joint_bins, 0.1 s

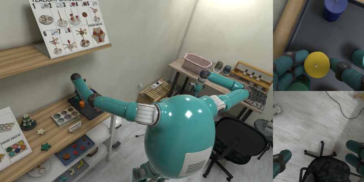R joints 15 93 7 137 91 -95 82, 306 -368 997, 14 -9 -99, 85 -51 16, 84, tips 0 -51 145, 12 50 146, -12 50 146. L joints 62 54 -31 37 -100 76 -145, 616 474 850, 26 -24 -94, -66 -75 0, 30, tips 0 23 145, 12 -23 146, -12 -24 147. Torso joints 476. Base. Camera -515 613 1807, 70 -38 -60, -35 -92 17

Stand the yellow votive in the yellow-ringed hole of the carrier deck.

128 128 128 128 128 128 128 168 128 128 128 128 128 128 128 128 128 128 132 129 137 130 131 138 31 128 128 128 128 128 128 128 128 128 128 128 128 128
